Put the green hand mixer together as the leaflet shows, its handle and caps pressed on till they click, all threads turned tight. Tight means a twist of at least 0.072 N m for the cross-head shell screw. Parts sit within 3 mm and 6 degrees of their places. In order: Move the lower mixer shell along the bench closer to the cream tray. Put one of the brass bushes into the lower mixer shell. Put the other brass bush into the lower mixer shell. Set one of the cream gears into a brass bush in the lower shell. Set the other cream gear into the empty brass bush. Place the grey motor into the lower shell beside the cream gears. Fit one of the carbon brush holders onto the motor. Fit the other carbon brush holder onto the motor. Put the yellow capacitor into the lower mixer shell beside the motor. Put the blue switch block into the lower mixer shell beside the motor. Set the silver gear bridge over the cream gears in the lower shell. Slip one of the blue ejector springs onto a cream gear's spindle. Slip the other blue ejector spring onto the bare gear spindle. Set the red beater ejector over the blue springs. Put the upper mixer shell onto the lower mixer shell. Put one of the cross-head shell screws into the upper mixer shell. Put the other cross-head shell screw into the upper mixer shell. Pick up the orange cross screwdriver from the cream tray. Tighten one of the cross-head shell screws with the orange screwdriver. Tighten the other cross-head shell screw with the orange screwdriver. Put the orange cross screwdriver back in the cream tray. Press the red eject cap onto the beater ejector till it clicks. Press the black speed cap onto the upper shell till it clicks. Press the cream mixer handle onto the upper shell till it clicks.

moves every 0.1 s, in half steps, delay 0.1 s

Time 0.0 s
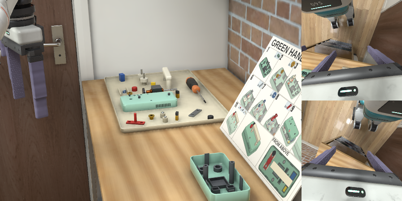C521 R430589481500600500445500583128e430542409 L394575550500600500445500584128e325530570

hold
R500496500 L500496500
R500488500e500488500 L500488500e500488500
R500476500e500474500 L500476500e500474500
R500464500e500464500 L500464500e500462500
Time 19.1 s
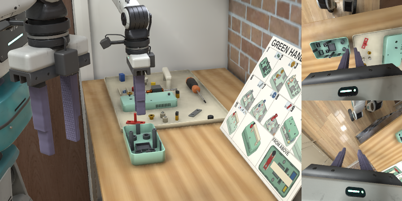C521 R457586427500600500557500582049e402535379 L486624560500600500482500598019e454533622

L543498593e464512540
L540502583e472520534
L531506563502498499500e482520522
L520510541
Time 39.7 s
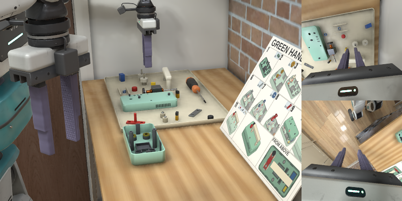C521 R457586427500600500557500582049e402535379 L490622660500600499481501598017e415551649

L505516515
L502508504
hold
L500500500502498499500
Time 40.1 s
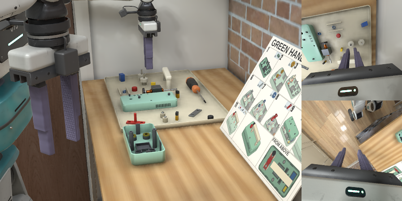C521 R457586427500600500557500582049e402535379 L490625664500600500481500598017e417551648

L502500499
L502500499500500500500
hold
hold
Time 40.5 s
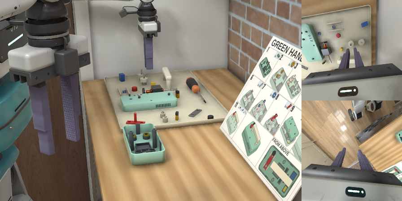C521 R457586427500600500557500582049e402535379 L490625663500600500481500598017e417551649

L481512494
L466526490
L475536494
L490538498
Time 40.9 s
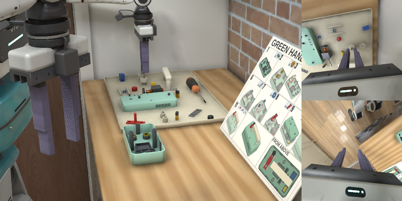C521 R457586427500600500557500582049e402535379 L486629662500600500481500598017e413553650

L500526500
hold
hold
L498500501500500500483
L500500500
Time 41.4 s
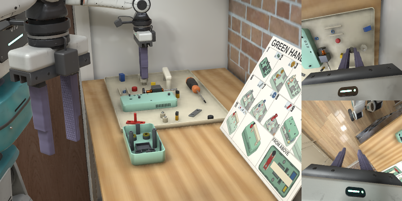C521 R457586427500600500557500582049e402535379 L486633662500600500481500598017e413553650

hold
hold
hold
hold
hold
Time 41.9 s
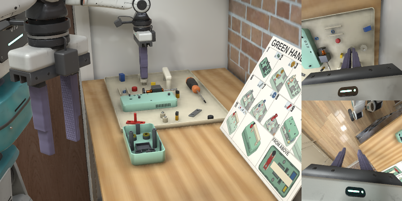C521 R457586427500600500557500582049e402535379 L486633662500600500481500598006e413553650

hold
L500472500
L499444498
L499426494
L499424485
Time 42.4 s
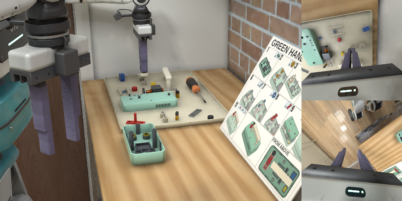C521 R457586427500600500557500582049e402535379 L486625662500600500481500598006e412553650

L502442450
L504468416
L502486394
L505496386
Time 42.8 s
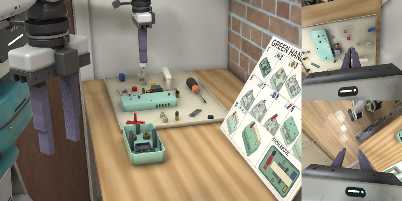C521 R457586427500600500557500582049e402535379 L486614649500600501481499598006e411552650

L503502383e521484492
L505502382
L503500383
L503500383
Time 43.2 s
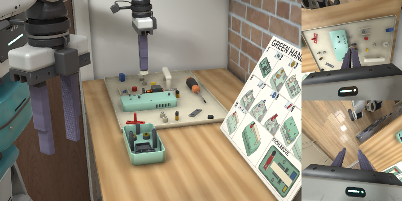C521 R457586427500600500557500582049e402535379 L487614623500600501481499598006e416549649

L505500382
L503500383e558470474
L503500383e562466468
L504500385e566468461
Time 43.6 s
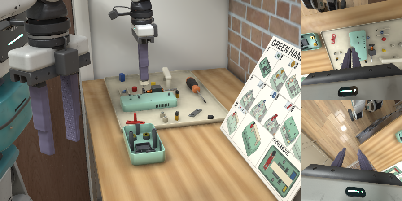C521 R457586427500600500557500582049e402535379 L488614598500600501481499598006e427544644

L504500385e570472453
L505500382e571474445
L503500383e571474437
L504500385
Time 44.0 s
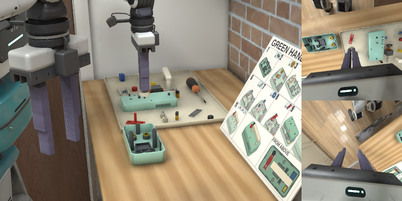C521 R457586427500600500557500582049e402535379 L488614572500600501481499598006e443537634

L504506394497502499500
L504518407
L502536439
L501554470e522516476
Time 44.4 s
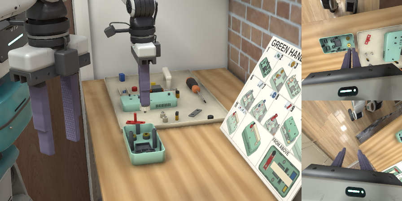C521 R457586427500600500557500582049e402535379 L489617550500600501481499598006e457535618

L500558491e513518489
L500548500
L501528502
L501510502
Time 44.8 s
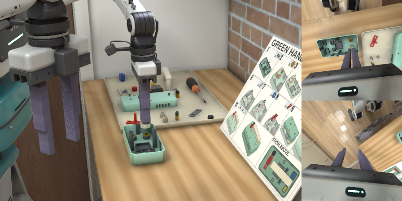C521 R457586427500600500557500582049e402535379 L489628548500600500481500598006e461539614

hold
L500500500
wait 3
L500502500
hold
L500506500
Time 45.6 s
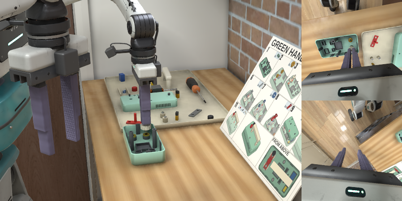C521 R457586427500600500557500582049e402535379 L489629548500600500481500598006e461539614

L500510500
L500512500
L500510500
L500510500
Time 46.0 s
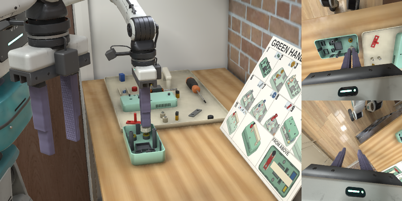C521 R457586427500600500557500582049e402535379 L489631548500600500481500598006e462540614

L500512500
L500510500
hold
L500500500500500500510
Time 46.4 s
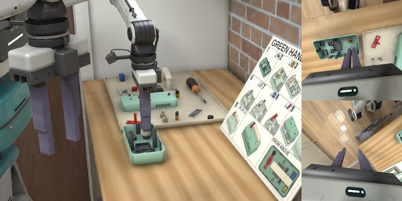C521 R457586427500600500557500582049e402535379 L489633548500600500481500598006e462541614

L500500500500500500506
hold
hold
hold
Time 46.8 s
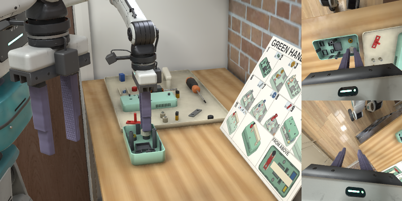C521 R457586427500600500557500582049e402535379 L489633548500600500481500598011e462541614

hold
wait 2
L500472500
L501446506
L500442533500502500500
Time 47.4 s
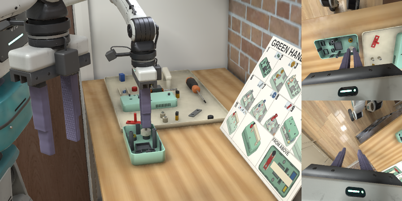C521 R457586427500600500557500582049e402535379 L489629548500600500481500598012e462541614

L498454565500504500500e456482552
L499474594500506500500e442494568
L498492610501506502500e436510571
L499502616501506502500e431518569
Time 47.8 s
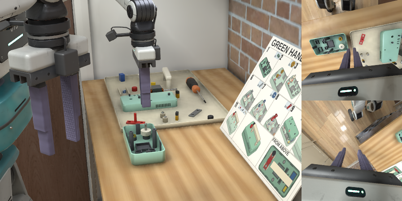C521 R457586427500600500557500582049e402535379 L489621564500600500485500599012e453537625

L499502618500506500500
L499500618502506499500
L499500618503506501500
L499500616503508501500
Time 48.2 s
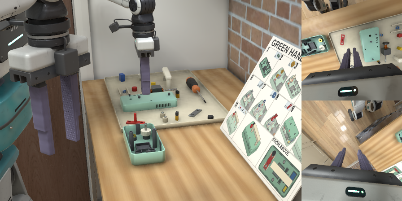C521 R457586427500600500557500582049e402535379 L489621590500600499489501599012e436542640

L500500615502508499503
L500500615502506499500
L499500618503506501500
L499500618503508501500
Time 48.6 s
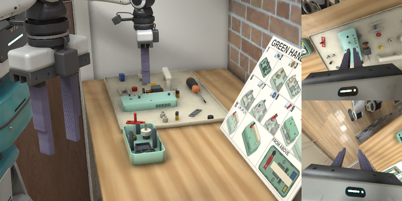C521 R457586427500600500557500582049e402535379 L489621615500600499494501600015e422548647

L499500616502508499500
L499500616502506499500
L499502618502506499500
L501502617502508499500e493498499
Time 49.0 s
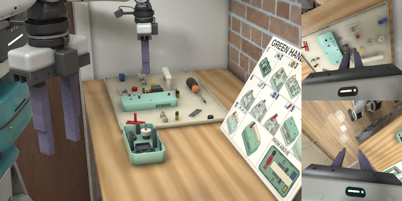C521 R457586427500600500557500582049e402535379 L488621641500600499500501600015e414552649

L500500615503508501500e503492496
L500498611503506501500e513492496
L500502602502506499500e520494495
L502512572
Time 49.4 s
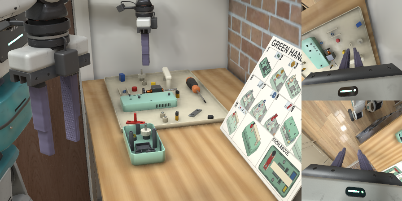C521 R457586427500600500557500582049e402535379 L488621666500600499505501600015e415551649

L501522539
L503518516
hold
L502502499
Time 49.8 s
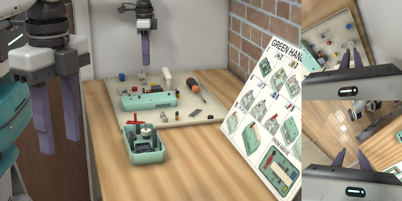C521 R457586427500600500557500582049e402535379 L488625674500600499506501600015e418551648

hold
hold
hold
hold
L480512501
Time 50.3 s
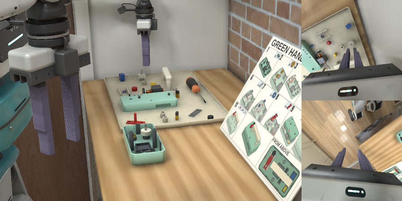C521 R457586427500600500557500582049e402535379 L488625674500600500506500600015e418551648

L463526502
L472536502
L489538501
L500526500
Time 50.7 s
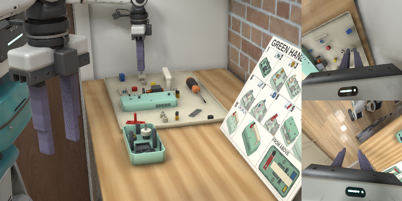C521 R457585427500600500557500582049e402535379 L483631675500600500506500600015e413553650

hold
L500500500
L498500501500500500485
L500500500
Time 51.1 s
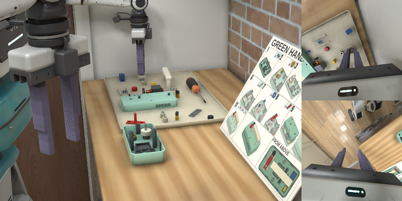C521 R457586427500600500557500582049e402535379 L483633675500600500506500600015e413554650

hold
hold
hold
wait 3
L500472500
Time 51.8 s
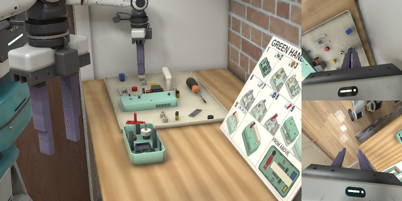C521 R457586427500600500557500582049e402535379 L483633675500600500506500600006e413554650

L499442498
L499426494
L500424482
L500444449
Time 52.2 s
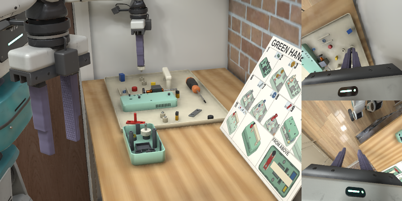C521 R457586427500600500557500582049e402535379 L483623674501600500506500600006e411553650

L498468414
L497486393
L497496384
L496502382
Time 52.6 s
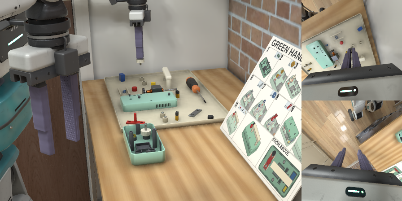C521 R457586427500600500557500582049e402535379 L483614658501600501506499600006e408554651

L498502381
L497502379
L497502379498502501500
Re500500500 L497502379e536476492
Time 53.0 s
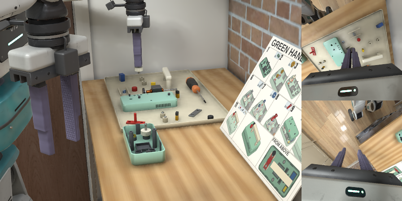C521 R457586427500600500557500582049e402535379 L482614632500600501506499600006e409553650

L497502379e545466487
L498500381e554466483
L495502380
L497502379
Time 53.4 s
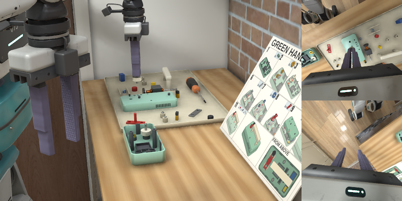C521 R457586427500600500557500582049e402535379 L481614606500600502507498600006e419547648

L498500381
L498500381
L497502379e581466443
L497500379e580464435
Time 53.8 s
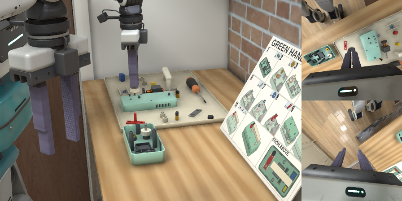C521 R457586427500600500557500582049e402535379 L481614580500600502507498600006e436540639

L497500384e576470428
L498508390496502502500e569482427
L499518402e559492429
L500538436
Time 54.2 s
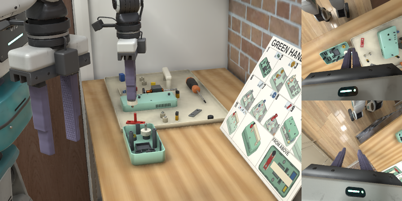C521 R457586427500600500557500582049e402535379 L480615555500600501507499600006e453533623

L500554469
L500558491
L501550497
L500530500
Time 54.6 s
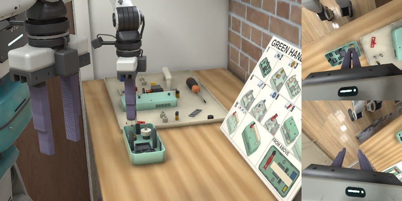C521 R457586427500600500557500582049e402535379 L480625546499600500508500600006e460537615

hold
L500502500
hold
hold
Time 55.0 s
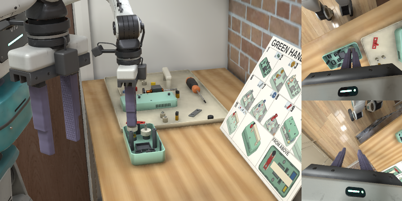C521 R457586427500600500557500582049e402535379 L480629546500600500508500600006e461539615

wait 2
L500500500
L500502500
L500506500
L500510500
L500512500
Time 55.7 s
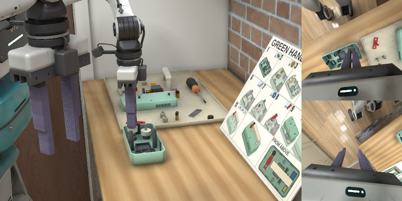C521 R457586427500600500557500582049e402535379 L480630546499600500508500600006e461540615

L500512500
L500512500
L500510500
L500508500
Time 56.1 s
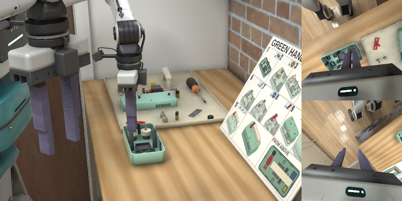C521 R457586427500600500557500582049e402535379 L480633546500600500508500600006e461541615

hold
L500500500500500500510
L500500500500500500506
hold
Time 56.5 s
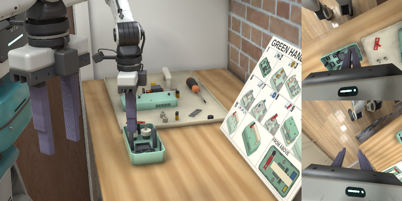C521 R457586427500600500557500582049e402535379 L480633546500600500508500600006e461541615

hold
hold
hold
hold
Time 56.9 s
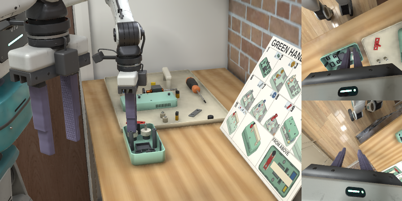C521 R457586427500600500557500582049e402535379 L480633546500600500508500600012e461541615

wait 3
L501472502e495482503
L501446506500502500503e486468511
L507442532500514500500
L513456563500528500507
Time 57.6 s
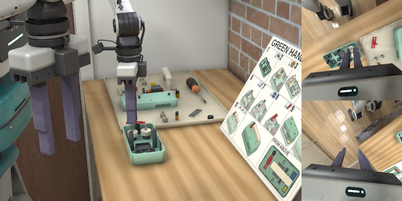C521 R457586427500600500557500582049e402535379 L480626547500600500510500600012e460538616

L518476591500540500500
L522492609500546500512
L524500617502550499500e432518566
L524502617502552499516e432516557
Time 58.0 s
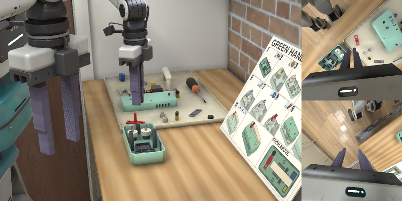C521 R457586427500600500557500582049e402535379 L484621568500600499539501592012e448539630

L523500616502550499500e435520549
L523500616502550499521e441522540
L523500616502552499500e447522532
L523500616502552499504e456518524
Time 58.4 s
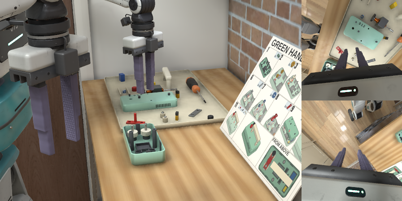C521 R457586427500600500557500582049e402535379 L489621594500600499571501571033e433544641

L523500616503552501500e466512517
L524500615502550499504
L523500611502548499500
L519502600504546498500
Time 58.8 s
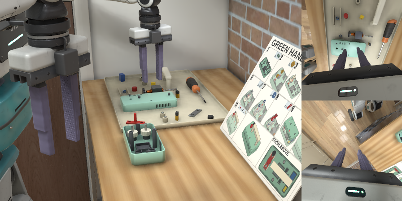C521 R457586427500600500557500582049e402535379 L494621619500600499592501539041e425547646

L513514569504532498500
L508524539502518499500
L506518517
hold
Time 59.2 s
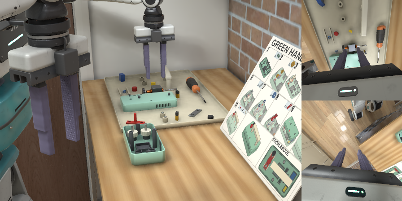C521 R457586427500600500557500582049e402535379 L497624633500600499598500520041e423549647

hold
L501500497
hold
hold
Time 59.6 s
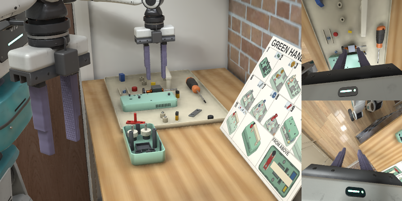C521 R457586427500600500557500582049e402535379 L497625633500600500598500519041e423549647

hold
L499520498500502500500
L500538496
L501542497
L502534499
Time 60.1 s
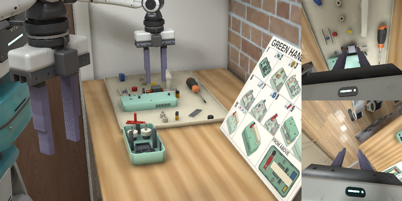C521 R457586427500600500557500582049e402535379 L497629632500600500598500519041e424550646

L500520500
hold
hold
L500500500500500500460
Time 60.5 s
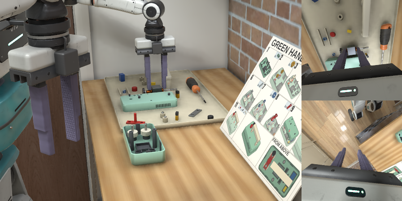C521 R457586427500600500557500582049e402535379 L497634632500600500598500519041e425551646

hold
hold
hold
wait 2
L500472500
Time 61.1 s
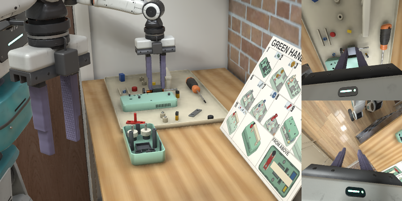C521 R457586427500600500557500582049e402535379 L497634632500600500598500519031e425551646

L499442498e492486502
L499422494e494480501
L497418486500496500500e497478499
L496438455500480500500e507486497
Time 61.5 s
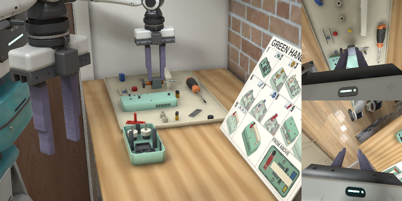C521 R457586427500600500557500582049e402535379 L497623631500600500598500519031e423549646

L494462419500462500500e516486492
L491484395501452502500
L489492385498448501500
L488498384498448501500
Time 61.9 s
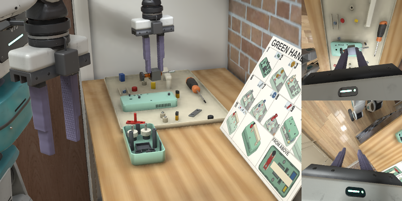C521 R457586427500600500557500582049e402535379 L495614616500600501591499542031e426545645

L488500384498446501500
L490498383498446501500e554472465
L490498383497446499500e556472460
L490498383497448499500e559472452
